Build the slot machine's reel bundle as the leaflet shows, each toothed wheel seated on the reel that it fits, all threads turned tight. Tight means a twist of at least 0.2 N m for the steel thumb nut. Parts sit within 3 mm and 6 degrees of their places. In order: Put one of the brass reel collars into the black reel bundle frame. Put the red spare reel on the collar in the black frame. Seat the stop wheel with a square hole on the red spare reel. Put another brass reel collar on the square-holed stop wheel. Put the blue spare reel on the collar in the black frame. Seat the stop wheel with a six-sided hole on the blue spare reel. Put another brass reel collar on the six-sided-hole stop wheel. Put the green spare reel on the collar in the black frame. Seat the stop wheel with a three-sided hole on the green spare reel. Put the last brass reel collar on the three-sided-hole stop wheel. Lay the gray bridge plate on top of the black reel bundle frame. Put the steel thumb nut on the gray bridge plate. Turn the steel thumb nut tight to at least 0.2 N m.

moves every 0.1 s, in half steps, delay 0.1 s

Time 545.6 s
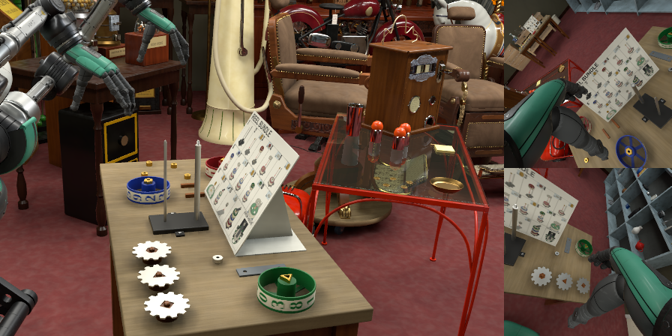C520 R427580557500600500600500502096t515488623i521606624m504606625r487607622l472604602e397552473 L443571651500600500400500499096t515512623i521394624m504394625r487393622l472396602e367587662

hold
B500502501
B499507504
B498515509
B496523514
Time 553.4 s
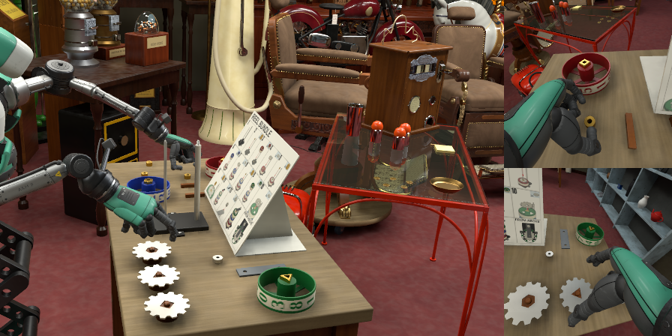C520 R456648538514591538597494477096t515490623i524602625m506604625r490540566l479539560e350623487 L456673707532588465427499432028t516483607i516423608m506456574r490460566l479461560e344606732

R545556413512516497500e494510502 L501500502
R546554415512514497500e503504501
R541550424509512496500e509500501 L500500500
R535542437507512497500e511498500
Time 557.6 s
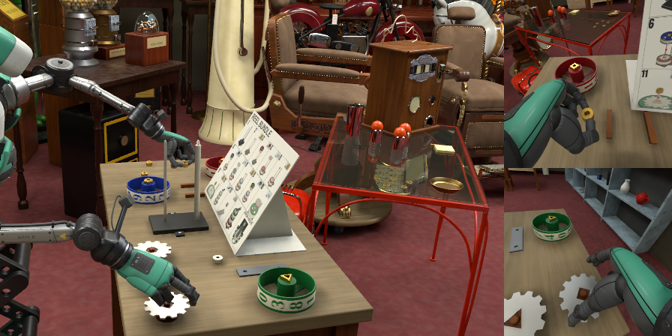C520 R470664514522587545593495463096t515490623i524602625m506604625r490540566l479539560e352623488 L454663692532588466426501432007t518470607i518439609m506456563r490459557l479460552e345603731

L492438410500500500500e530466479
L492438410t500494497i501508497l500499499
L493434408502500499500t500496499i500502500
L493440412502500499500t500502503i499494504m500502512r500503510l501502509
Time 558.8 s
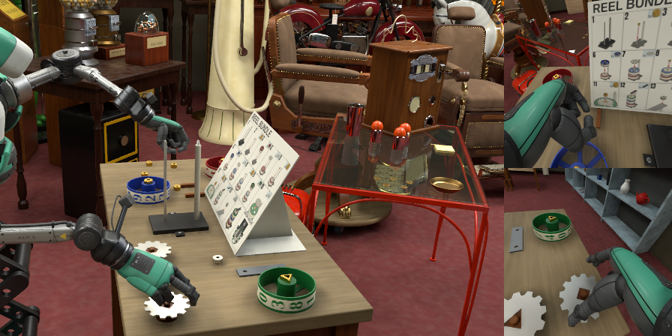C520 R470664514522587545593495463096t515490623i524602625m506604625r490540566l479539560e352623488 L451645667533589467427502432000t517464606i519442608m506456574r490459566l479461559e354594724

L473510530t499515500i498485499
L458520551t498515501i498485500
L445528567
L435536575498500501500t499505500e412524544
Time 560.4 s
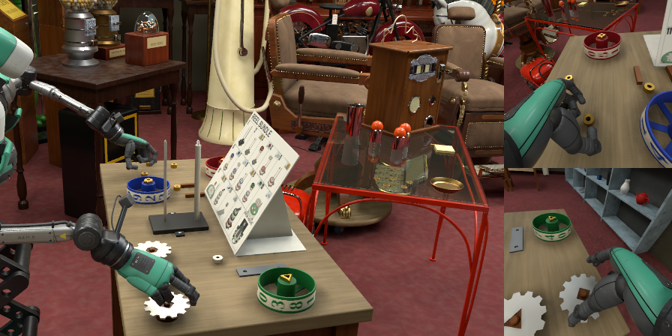C520 R470664514522587545593495463096t515490623i524602625m506604625r490540566l479539560e352623488 L419673705532588465427500432028t516483607i516424607m506456574r490460566l479461559e309610738

hold
L501510502t500496500i500504500
L501520502t500495500i500505500
L501530502
L502530499t500501500i500501500
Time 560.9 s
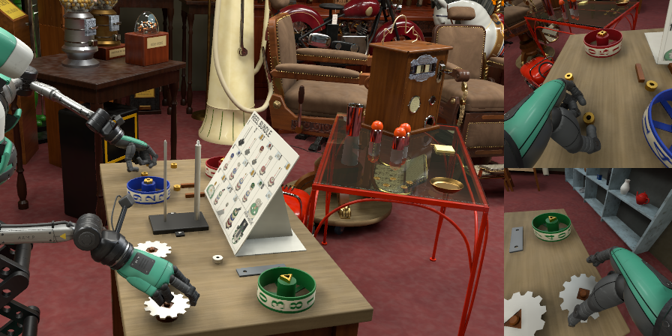C520 R470664514522587545593495463096t515490623i524602625m506604625r490540566l479539560e352623488 L419676705532588465427500432021t516479607i517428607m506456574r490460566l479461559e310611738

L500526500t500498499i500503499m500500499r500500499l500500499
L501518502502500499500t500499500i500501500m500501500r500501500l500501500
Lt500499500i500502500r500501500
L500502500t501500500i500499501m500500501r500500501
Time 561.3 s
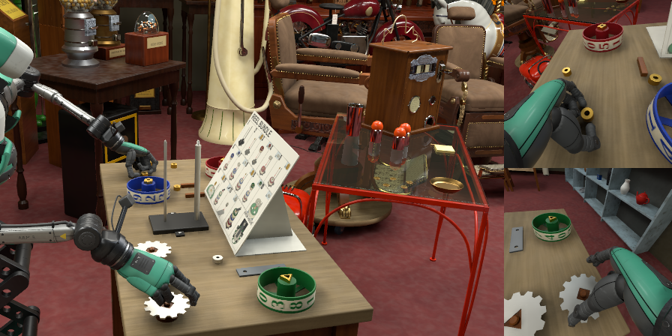C520 R470664514522587545593495463096t515490623i524602625m506604625r490540566l479539560e352623488 L419681705532588466427500432019t516478606i517430607m506457574r490460566l478461559e311611738

hold
Lt501495500i501505500
Lt500489500i501511500
Lt500489500i501512500
Lt500491500i500505500
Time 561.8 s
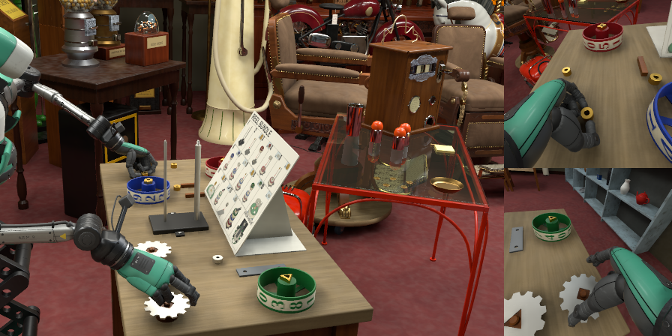C520 R470664514522587545593495463096t515490623i524602625m506604625r490540566l479539560e352623488 L419680705532588466427500432008t517470607i518438608m506456575r490460566l478462560e311611738

Lt500501500i500501499
Lt500502498i501504497m500500498r500500498l501499499
Lt501499497i502508496m500500497r500500497l501499497
Lt501496497m500500497
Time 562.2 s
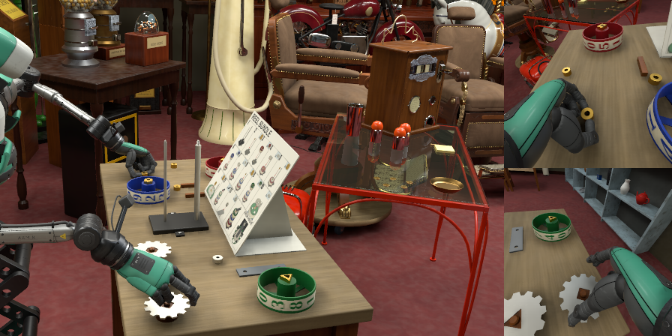C520 R470664514522587545593495463096t515490623i524602625m506604625r490540566l479539560e352623488 L419681705532588466427500432009t517472606i518439607m506456573r490460565l479461558e311611738

Lt501493497i501508497m500500497r500500497l501500497
Lt500493497m500500497r500500497l500500498
Li501509496m500500497r500500497l500500498
Lm500500497r500500497l500500498
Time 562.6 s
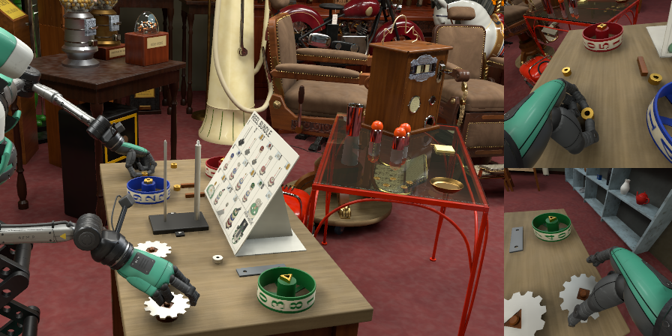C520 R470664514522587545593495463096t515490623i524602625m506604625r490540566l479539560e352623488 L419680705532588466427500432007t518470606i518439608m506456569r490460561l479461555e311611738

hold
L500492500m500500497r500499497l500499498
L500476500
L503454490i502510495m500500497l500499498
L509436473m500500497r499499498
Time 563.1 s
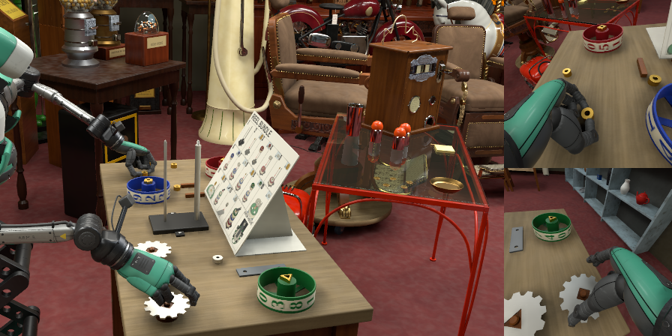C520 R470664514522587545593495463096t515490623i524602625m506604625r490540566l479539560e352623488 L419677705532588466427500432007t517470607i518438608m507456566r490459558l479460553e310611738

L517426450
L524424430
L526426421m500499499r500498499l500499499e563466496
L528428418
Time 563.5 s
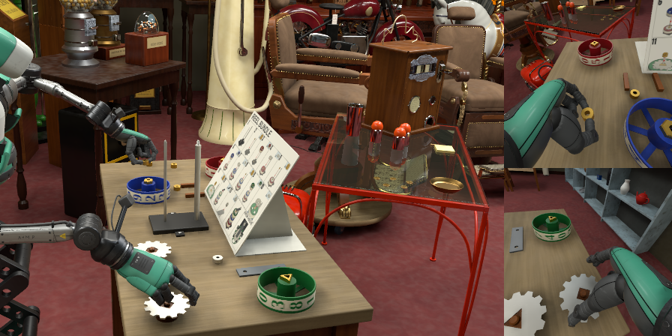C520 R470664514522587545593495463096t515490623i524602625m506604625r490540566l479539560e352623488 L423663694532588466427500432007t517470607i518438608m507456563r490458556l478459551e319606738

L528428418502500499500
L529430417
L529430415e580456474
L531432415e577450467
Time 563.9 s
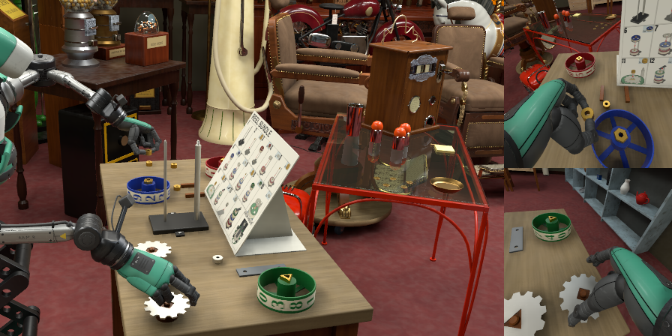C520 R470664514522587545593495463096t515490623i524602625m506604625r490540566l479539560e352623488 L429649678532589467427501432008t517469607i518438608m507455562r490457556l478458551e334598735

L530434413e579454460
L530436413501502497500e574452453
L529438411
L529438411
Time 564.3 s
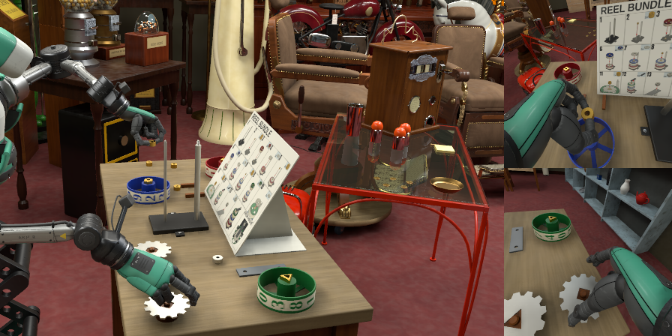C520 R470664514522587545593495463096t515490623i524602625m506604625r490540566l479539560e352623488 L435636660533589467427502432008t517469607i518438608m507455562r490457556l478458551e350588725

L528442409
L530444408e565460425
L530446408e558462423
L530448408501500497500e552464419
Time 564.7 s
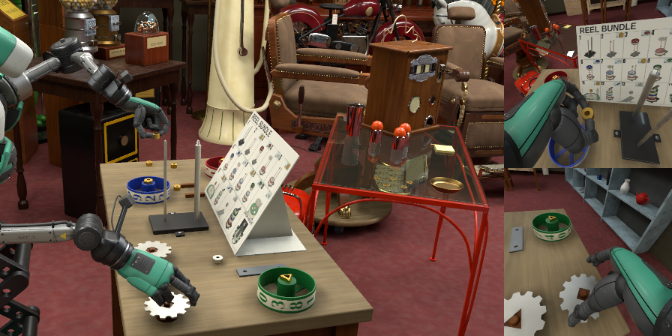C520 R470664514522587545593495463096t515490623i524602625m506604625r490540566l479539560e352623488 L441624642533589467426502432008t517469607i518438608m507455562r490457556l478458551e363581711

L527454416
L525462428
L519470445
L512478461
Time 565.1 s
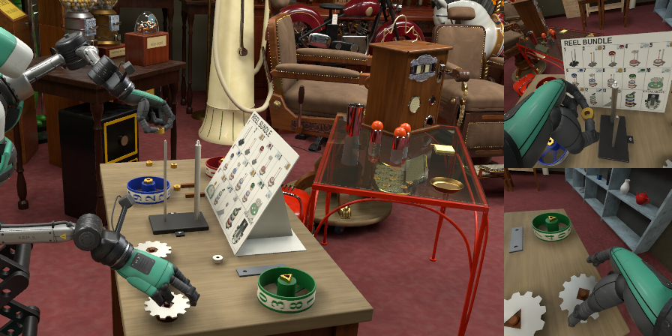C520 R470664514522587545593495463096t515490623i524602625m506604625r490540566l479539560e352623488 L446616625533589468426503432008t517469607i518438608m507455562r490457556l478458551e371576698

L506488478
hold
hold
hold
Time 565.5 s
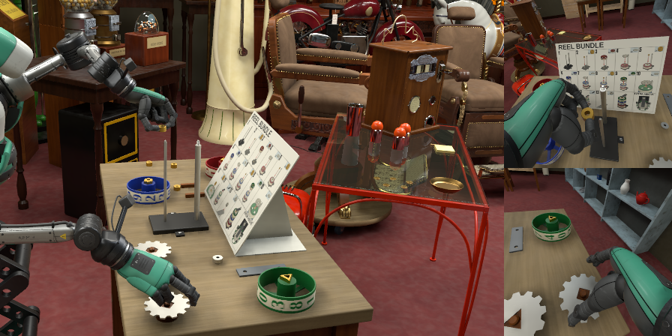C520 R470664514522587545593495463096t515490623i524602625m506604625r490540566l479539560e352623488 L448614621533589468427503432008t517469607i518438608m507455562r490457556l478458551e372576695

hold
L508504488
L515512477
L516520476
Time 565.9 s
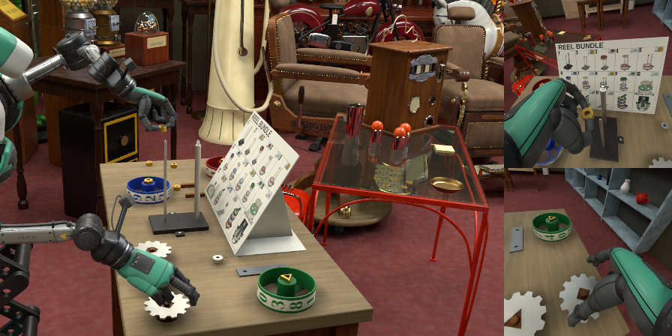C520 R470664514522587545593495463096t515490623i524602625m506604625r490540566l479539560e352623488 L449614620533589468426503432008t517469607i518438608m507455562r490457556l478458551e373577693

L510522483499498498500e509502484
L506522493
L501520497
L498526501
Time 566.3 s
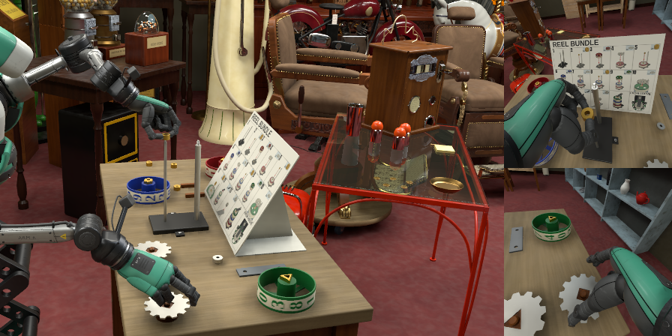C520 R470664514522587545593495463096t515490623i524602625m506604625r490540566l479539560e352623488 L451619617534588468427504432008t517469607i518438608m507455562r490457556l478458551e375578691

L500534500
L503554501
L501570502e510524503
L501590502e512528502
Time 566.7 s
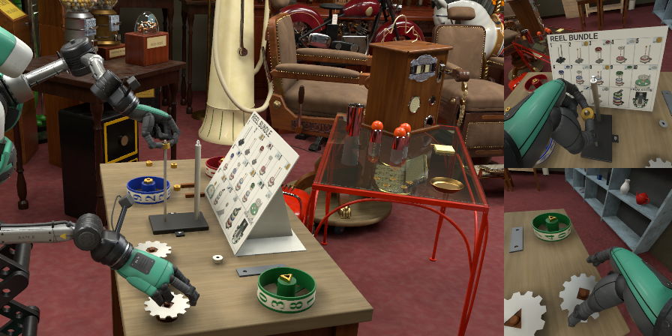C520 R470664514522587545593495463096t515490623i524602625m506604625r490540566l479539560e352623488 L451627617534588468427503432007t517469607i518438608m507455562r490457556l478458551e376582691

L503602501
L503608501
L503612503e519552494
L503610501e516544491
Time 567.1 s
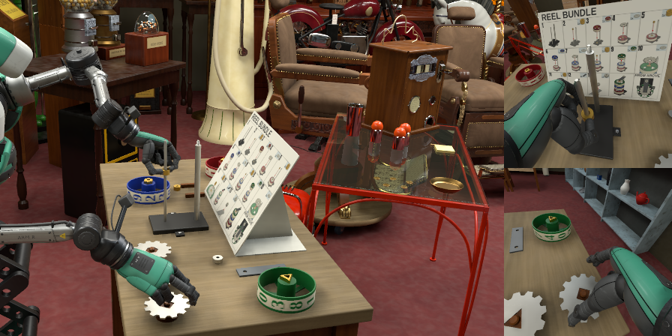C520 R470664514522587545593495463096t515490623i524602625m506604625r490540566l479539560e352623488 L451648617534588468427503432008t517470607i518439608m507455562r490457556l478458551e380590690

L503608503
L503598503
L503582503e511566500
L503562503500500500500e506560504
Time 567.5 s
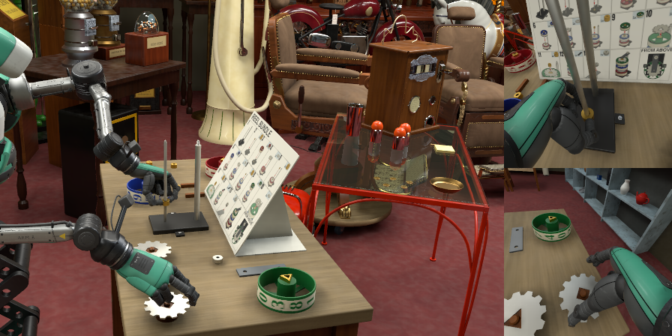C520 R470664514522587545593495463096t515490623i524602625m506604625r490540566l479539560e352623488 L450669617534588468427503432008t517470607i518439608m507455562r490457556l478458551e383601689

L503546503e502550506
L503528503e500536504
L503520503e500530504
L503510503e499518503
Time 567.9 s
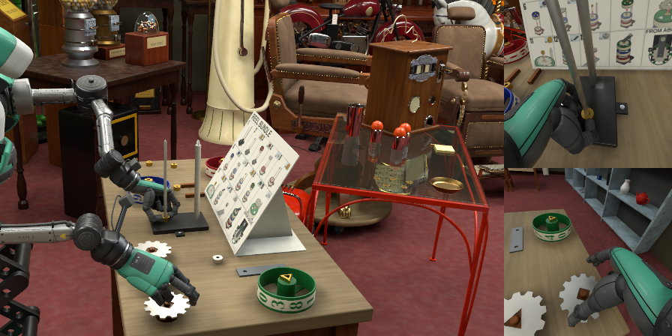C520 R470664514522587545593495463096t515490623i524602625m506604625r490540566l479539560e352623488 L450677617534588467427503432008t518470607i518439608m507455562r490457556l478458551e383610690

Lt500495497
L503506503
hold
L503500501500500500500
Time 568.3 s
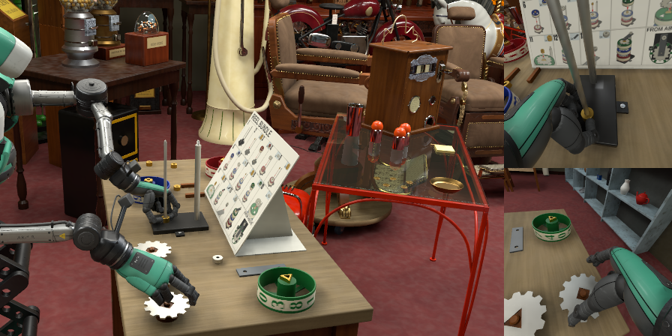C520 R470664514522587545593495463096t515490623i524602625m506604625r490540566l479539560e352623488 L450678617534588467427503432008t519470606i518439608m507455562r490457556l478458551e383610690

hold
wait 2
L500500500
hold
hold
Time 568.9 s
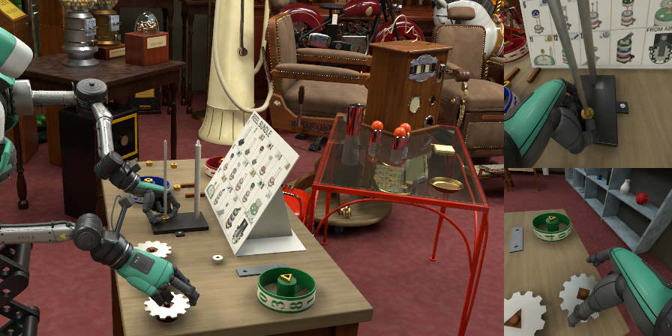C520 R470664514522587545593495463096t515490623i524602625m506604625r490540566l479539560e352623488 L450678617535588467427503432008t518470607i518439608m507455562r490457556l478458551e383610690

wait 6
Lt499497498i501506497
L503504501t500499500i500501500
L503506503501500502500t500501500i500499500
Lt500502500i500498500
Lt500503501i500498500
Lt499504501i499497500
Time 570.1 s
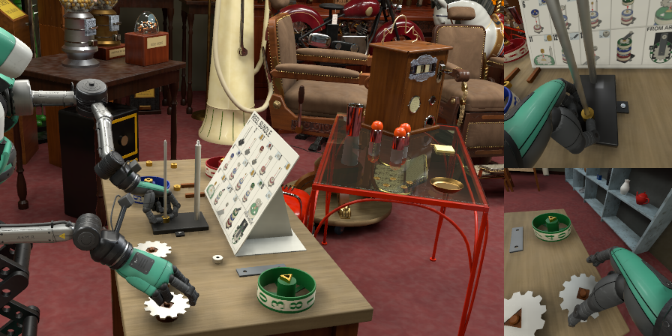C520 R470664514522587545593495463096t515490623i524602625m506604625r490540566l479539560e352623488 L450678617534588467427503432010t519471606i518437608m507455562r490457556l478458551e383611690

Lt498508501i499492500m500501504r500501502l500501501
Lt497509501m500502507r500502506l501502505
Lt497508500i500495499m500501509r500501504l500501504
Lt497507501i500497499r500503504l500500504
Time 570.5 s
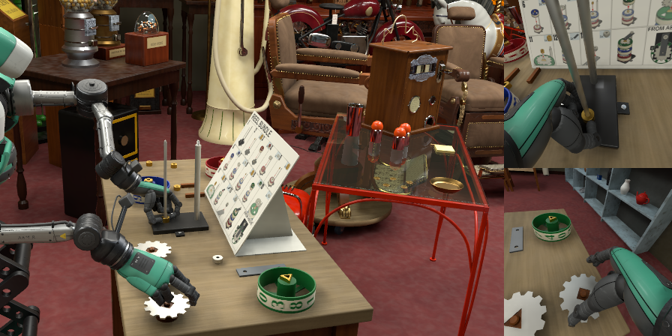C520 R470664514522587545593495463096t515490623i524602625m506604625r490540566l479539560e352623488 L451678617534588467427503432018t518477606i517430608m507457567r490459559l478460554e383610690

Lt497505501i500500499m500499505r500502504l500501504
Ll501501504
Li500501500l501501503
Lr500500502
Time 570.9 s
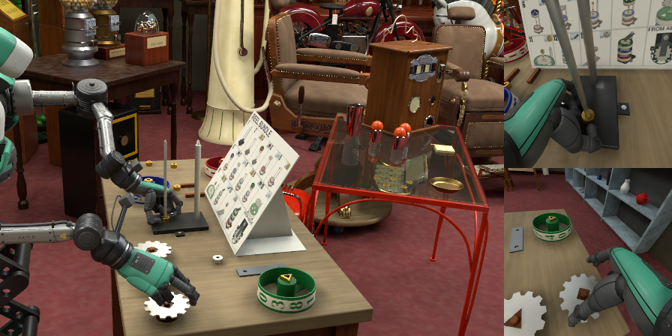C520 R470664514522587545593495463096t515490623i524602625m506604625r490540566l479539560e352623488 L451678617534588467427503432022t518480606i517429607m507456574r490461564l479461559e383610690

L494502502
L486494512t498502501r500499501
L471482529r500499501
L457468547t498499501
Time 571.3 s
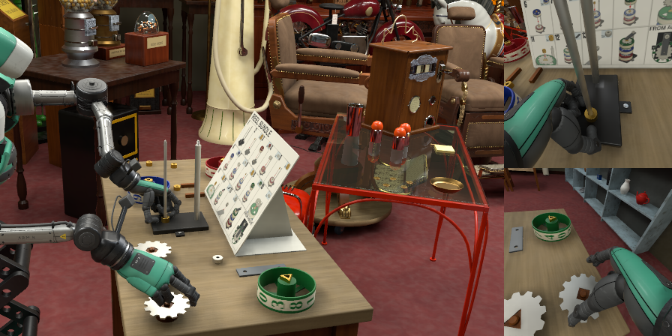C520 R470664514522587545593496463096t515490623i524602625m506604625r490540566l479539560e352623488 L448676620533588467427503432024t516481607i517430607m506456574r490460566l479461559e382609693

L449462555t501496500e469468562
L449466555t501496499e465468559
L458476545e470478549
L470484533e475488536
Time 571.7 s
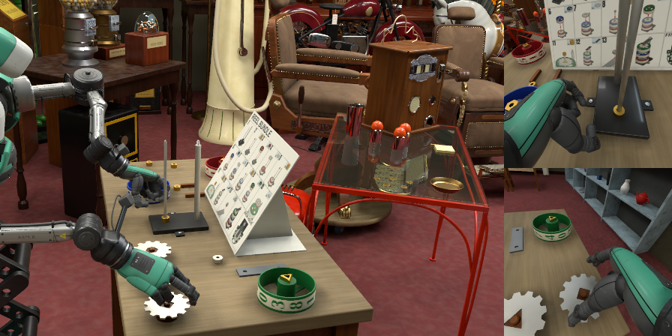C520 R470664514522587545593495463096t515490623i524602625m506604625r490540566l479539560e352623488 L438670630534588468427503432020t516478606i517430607m506456574r490460566l479461559e375604705

L482492520e485492521
L491494510
hold
hold
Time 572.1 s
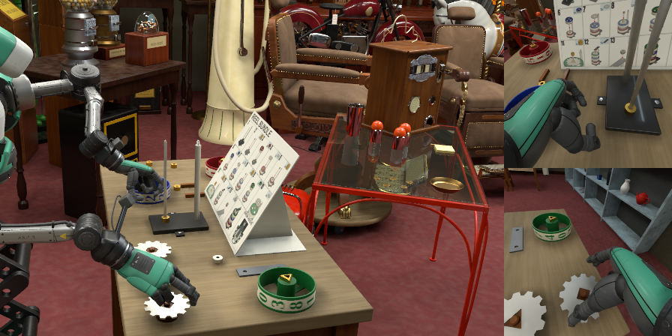C520 R470664514522587545593495463096t515490623i524602625m506604625r490540566l479539560e352623488 L436669633534588468427503432019t516477606i517430607m506456574r490460566l479461559e373603708

hold
Lt501500501i500499502m500500501
Lt501504508i500493510m499500510
Lt503516516i501480517m498489532
Lt500527516i505471514m499460547
Lt499528509i505474506m500447540
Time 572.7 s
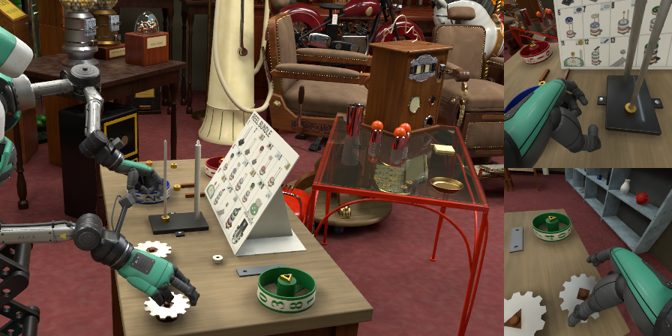C520 R470664514522587545593495463096t515490623i524602625m506604625r490540566l479539560e352623488 L436669633534588468427503432038t518487619i517415622m505453596r490460566l479461559e373603708

Lt498519502i506486500m502450519
Lt498508499i503495499m502471503
Lt498504499m501487499
hold
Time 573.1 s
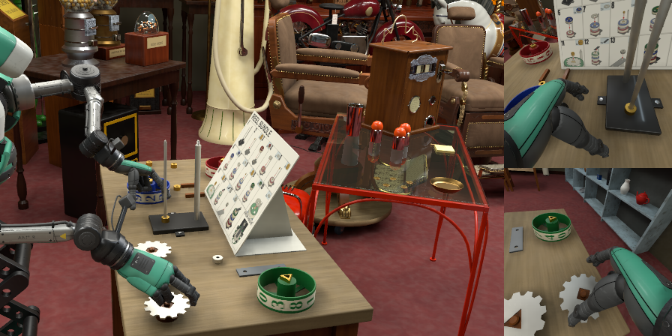C520 R470664514522587545593495463096t515490623i524602625m506604625r490540566l479539560e352623488 L436669633534588468427503432096t516510624i524395624m506396626r490460566l479461559e373603708

hold
L506486510t500496501i500509501m500505499
L511470523t500490501i500515501m500511499
L522452545t500487501i500515501m500512500
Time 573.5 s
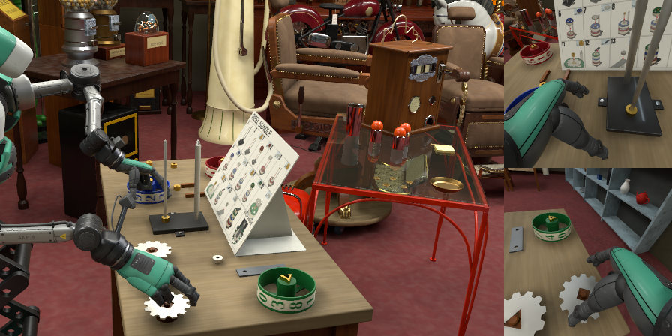C520 R470664514522587545593495463096t515490623i524602625m506604625r490540566l479539560e352623488 L437666635534588468427503432092t515508624i524403625m506399625r490460566l479461559e372602710

L532444563t500487500i500512500m500513500
L542442582t500488500i500505500m500512500e452472547
L547450591t500494500i500504500m500505500e452476543
L550464598498500501500t500498500i500501500e454488540
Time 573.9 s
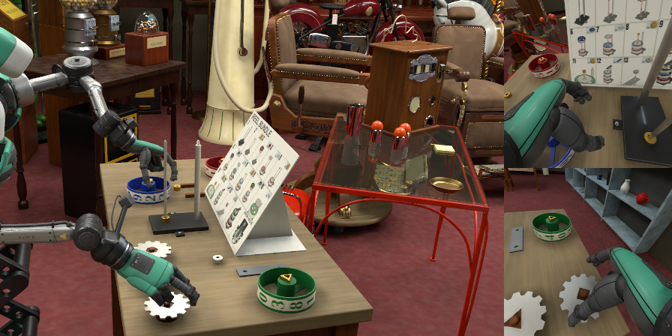C520 R470664514522587545593495463096t515490623i524602625m506604625r490540566l479539560e352623488 L445655650534588468427503432064t515493624i524414625m506414625r490460566l479461559e363597718

L551474600t500495500i500504500m500501500r500500499e459496533
L552486602t500498500i500501500m500502500r499500500
L552492602500500500500t500496500i500502500r500500499
L552500602t500501500i500499500m500502500r500500501
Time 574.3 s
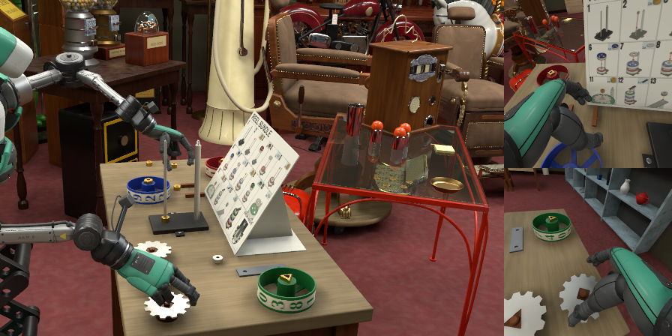C520 R470664514522587545593495463096t515490623i524602625m506604625r490540566l479539560e352623488 L456652671533588467427502432060t515490624i523416625m506414625r490460566l479461559e356597724

L552504602
L552510602t500501500e497506503
L552510602499498503500e504508499
L553510601e510510494
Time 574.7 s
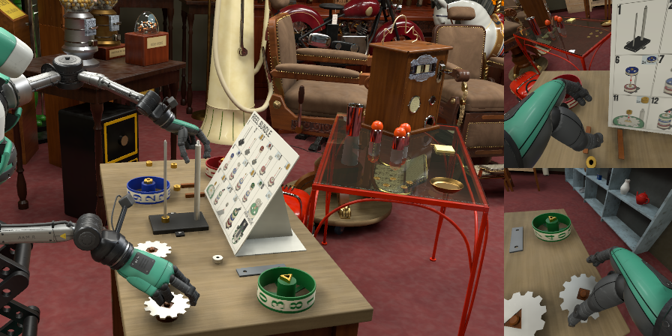C520 R470664514522587545593495463096t515490623i524602625m506604625r490540566l479539560e352623488 L467653691533588466427501432060t515491624i524416625m506416625r490460566l479461559e355599725

L552512602
L553512600
L549512597500500500500
L545510585
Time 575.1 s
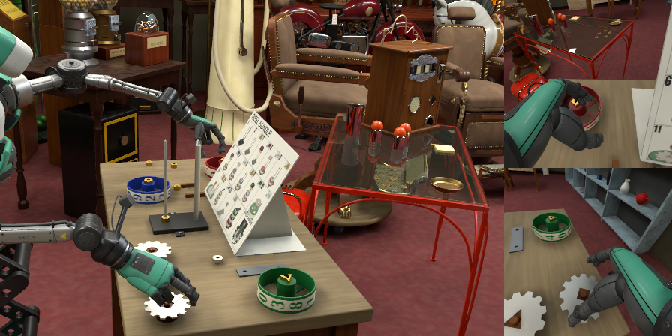C520 R470664514522587545593495463096t515490623i524602625m506604625r490540566l479539560e352623488 L477656712532588466427500432060t515491624i524416625m506416625r490460566l479461559e359604723

L537508571
L526506550
L517504532
L510500515
